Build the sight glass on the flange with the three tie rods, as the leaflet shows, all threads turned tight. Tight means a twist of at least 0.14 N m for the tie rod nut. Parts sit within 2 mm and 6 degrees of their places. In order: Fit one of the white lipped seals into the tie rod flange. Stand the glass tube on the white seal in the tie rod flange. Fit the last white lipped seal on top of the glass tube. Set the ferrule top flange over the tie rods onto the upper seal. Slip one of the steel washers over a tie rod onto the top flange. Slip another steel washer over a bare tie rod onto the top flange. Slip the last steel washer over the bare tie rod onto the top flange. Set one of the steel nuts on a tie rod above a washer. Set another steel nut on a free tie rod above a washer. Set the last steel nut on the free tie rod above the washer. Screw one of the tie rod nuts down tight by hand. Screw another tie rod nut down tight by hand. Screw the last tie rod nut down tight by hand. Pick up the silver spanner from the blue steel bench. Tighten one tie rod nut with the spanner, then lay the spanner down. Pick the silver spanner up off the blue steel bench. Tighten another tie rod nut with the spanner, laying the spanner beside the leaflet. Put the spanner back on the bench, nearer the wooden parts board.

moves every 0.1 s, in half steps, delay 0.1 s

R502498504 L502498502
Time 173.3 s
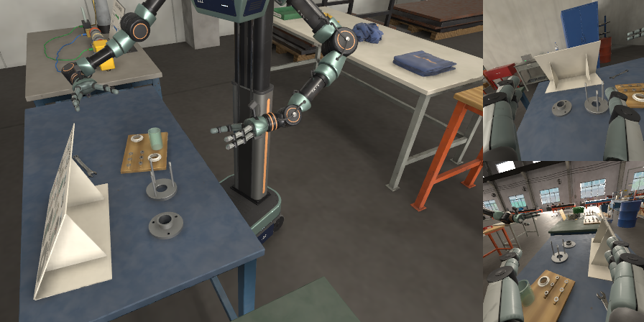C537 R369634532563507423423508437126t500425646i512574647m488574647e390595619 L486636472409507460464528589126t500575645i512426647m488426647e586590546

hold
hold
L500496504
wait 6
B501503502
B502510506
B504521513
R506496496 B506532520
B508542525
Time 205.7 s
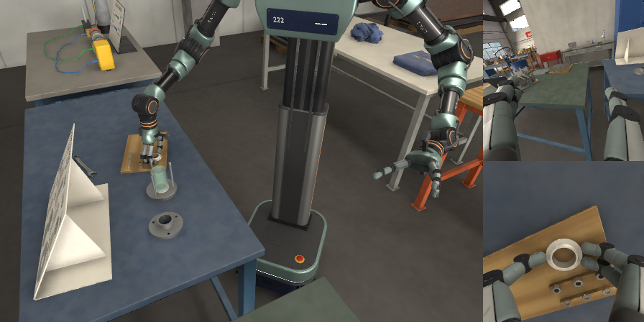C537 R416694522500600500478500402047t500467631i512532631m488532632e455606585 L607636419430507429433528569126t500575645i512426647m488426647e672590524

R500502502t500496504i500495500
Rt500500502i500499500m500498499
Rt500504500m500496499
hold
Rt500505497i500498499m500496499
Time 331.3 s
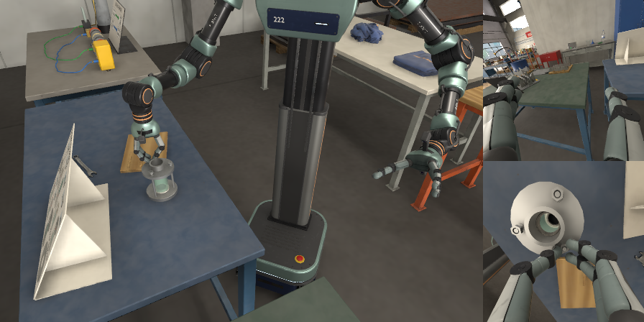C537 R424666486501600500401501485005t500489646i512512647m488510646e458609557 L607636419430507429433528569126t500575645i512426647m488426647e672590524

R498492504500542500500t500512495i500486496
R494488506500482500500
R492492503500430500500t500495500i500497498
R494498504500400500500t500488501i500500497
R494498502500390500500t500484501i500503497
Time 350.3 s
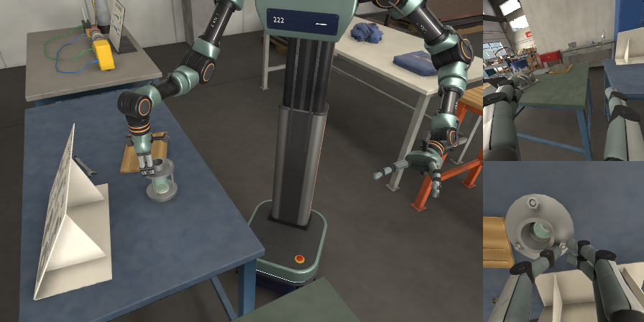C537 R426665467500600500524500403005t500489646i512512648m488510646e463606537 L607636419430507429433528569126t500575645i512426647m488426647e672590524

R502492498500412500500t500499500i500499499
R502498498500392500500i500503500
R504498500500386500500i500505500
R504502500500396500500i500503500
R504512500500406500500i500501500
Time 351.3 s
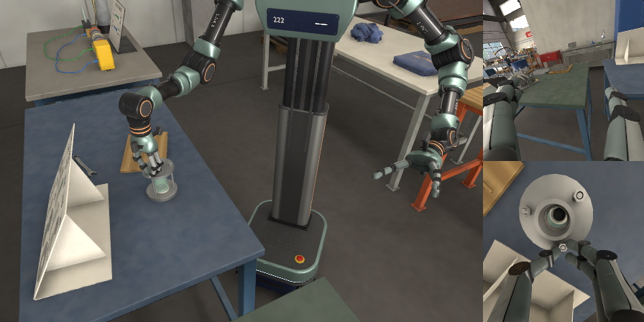C537 R427666466500600500582500443006t500487646i512511647m488510646e464606536 L607636419430507429433528569126t500575645i512426647m488426647e672590524

R497500508500616500500t500506498i500491498
R499498508500598498500t500508497i500490496
R500490506500542498500t500509497i500490495
R502486502500480500500
R502488500498430502500
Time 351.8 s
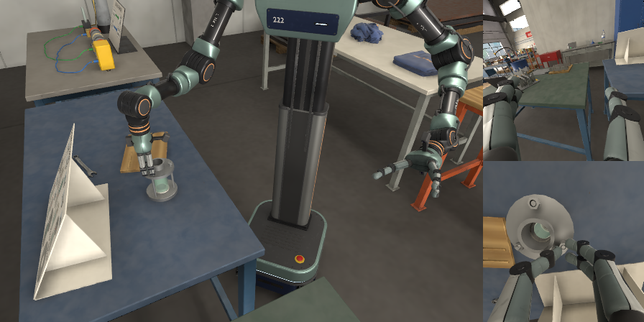C537 R426665467500600500526500404001t500491645i512509647m488510646e463606537 L607636419430507429433528569126t500575645i512426647m488426647e672590524

R502496500500398500500t500494502i500503500
R502498498500388500500t500490503i500505501
R504500500500390500500i500507502
R504508500500400500500t500498501i500503501
R504514500500426500500t500503499i500499500
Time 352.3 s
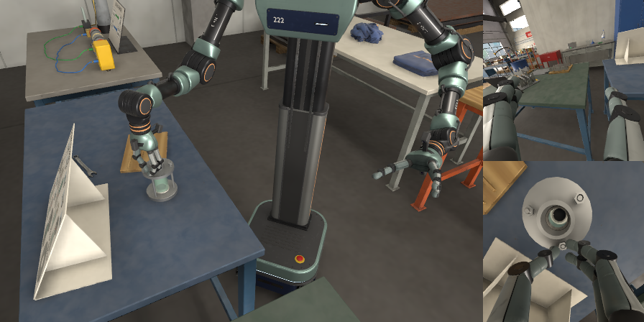C537 R427664466500600500593500463009t500485647i512512647m488510646e464606537 L607636419430507429433528569126t500575645i512426647m488426647e672590524

R500510502500496500500
R498502504500572500500t500505498
R496500506500608500500t500507497i500496499
R496498506500614500500t500509496i500495498
R498498506500616500500t500511496i500493498
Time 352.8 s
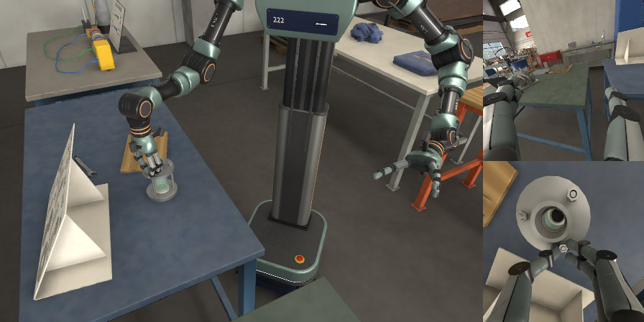C537 R427666466500600500575500433006t500488646i512512647m488510646e464606537 L607636419430507429433528569126t500575645i512426647m488426647e672590524

R498496506498612500500t500511496i500491498
R500490504498568500500t500511496i500490497
R502484502500508500500t500511496i500488496
R502486498500450500500
R502494498500410500500t500494502i500500499
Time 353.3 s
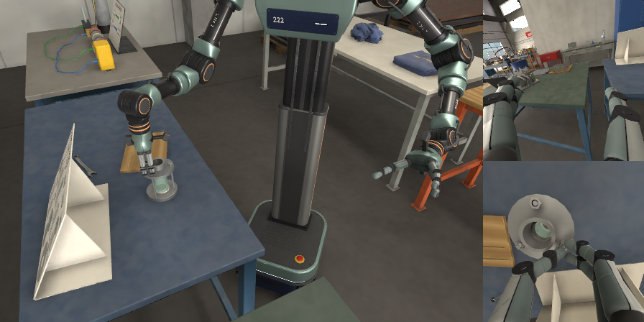C537 R426664467500600500526500403000t500494644i512509647m488510646e463606538 L607636419430507429433528569126t500575645i512426647m488426647e672590524

R502496496500390500500t500489502i500503499
R504498498500388502500t500485503i500505499
R504504500500394500500t500495501i500503500
R504512502500406500500t500503500i500500501
R502512502500458500500t500506499
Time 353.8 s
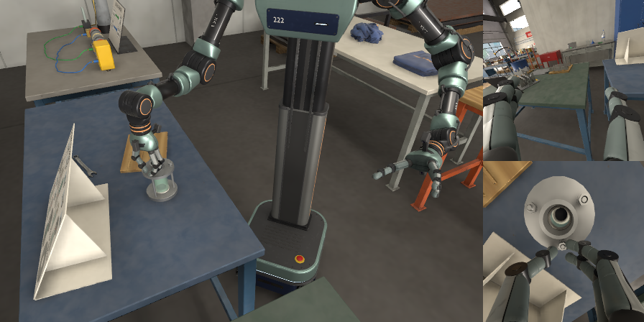C537 R427665466500600500596500471011t500483647i512511646m488510646e464606537 L607636419430507429433528569126t500575645i512426647m488426647e672590524

R498506504500538500500t500505499
R496500504500594500500t500506498i500497500
R496500506500612500500t500508497i500496499
R496500506498614500500t500510497i500494499
R498498506498614500500t500511496i500492497
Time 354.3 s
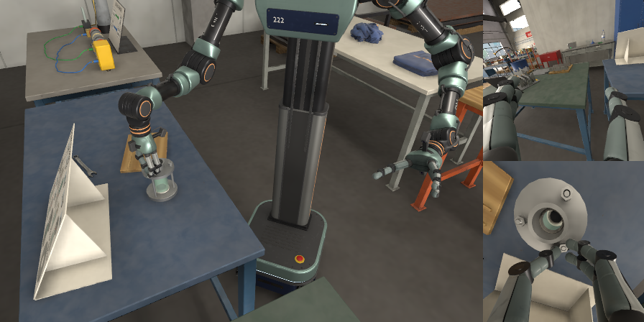C537 R427666466500600500567500426006t500488646i512512647m488510646e464606537 L607636419430507429433528569126t500575645i512426647m488426647e672590524

R500496506500596500500t500512496i500491497
R500490502500540500500i500489495
R502484500500480500500
R504488498500428500500t500497500i500496498
R504496498500398500500t500490502i500499499
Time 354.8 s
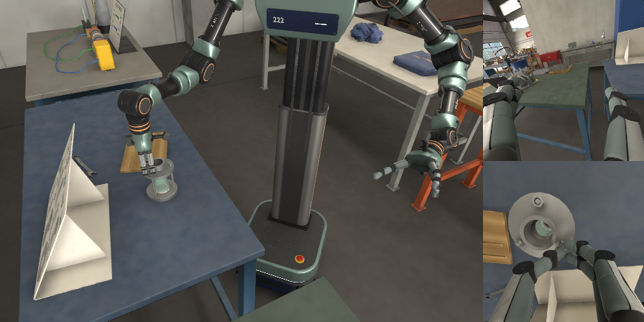C537 R426664467500600500531500405000t500494644i512509646m488510646e463606537 L607636419430507429433528569126t500575645i512426647m488426647e672590524

R504494498500388500500t500486502i500501499
R504492500500394500500t500495501i500502501
R502494500500434500500t500502500
Rt500506499
R500498502500496500500
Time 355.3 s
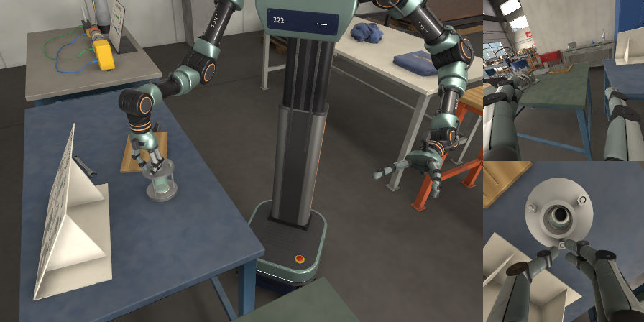C537 R428663466500600500593500463007t500486646i512510646m488510646e464606537 L607636419430507429433528569126t500575645i512426647m488426647e672590524

hold
hold
R500510502500468500500
R500520502500446500500
R498516502500500500500
R498506502498572500500
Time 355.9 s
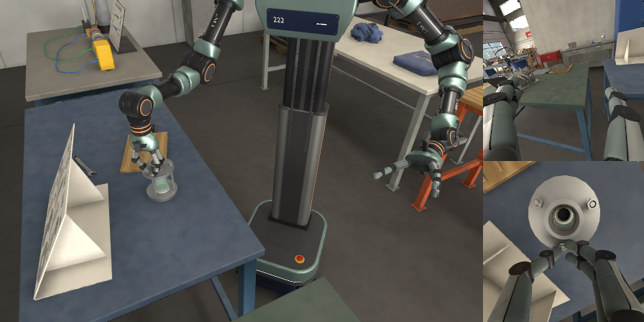C537 R428665466500600500599500483004t500489645i512510647m488510646e464606536 L607636419430507429433528569126t500575645i512426647m488426647e672590524

R496504504498608500500t500502500i500497499
R496504506500616500500i500496499
R495502508500618498500t500504500i500495498
R497500508500616498500t500505500i500493498
R498496506500574500500t500507499i500492497
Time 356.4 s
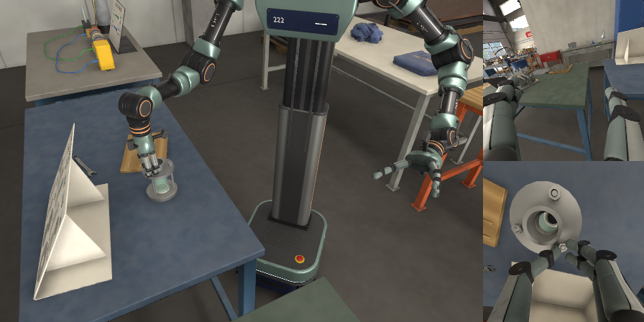C537 R426666466500600500552500415006t500488646i512511647m488510646e464606537 L607636419430507429433528569126t500575645i512426647m488426647e672590524

R500488504500512500500
R502488500500452500500
R502494498500412500500t500499498i500501500
R504498498500392500500t500493499i500503501
R504498500500384500500i500505502
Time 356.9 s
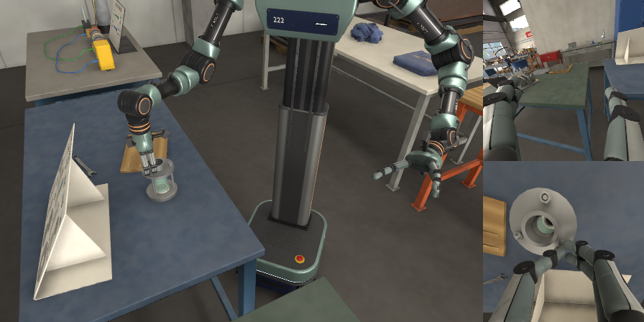C537 R427664466500600500555500416000t500493645i512507646m488510646e464606537 L607636419430507429433528569126t500575645i512426647m488426647e672590524

R504502500500394500500t500497500i500503501
R504512500500406500500t500501501i500501500
R502512502498460500500i500499500
R498506502498540500500i500498499
R496502504500594500500t500504500i500495499
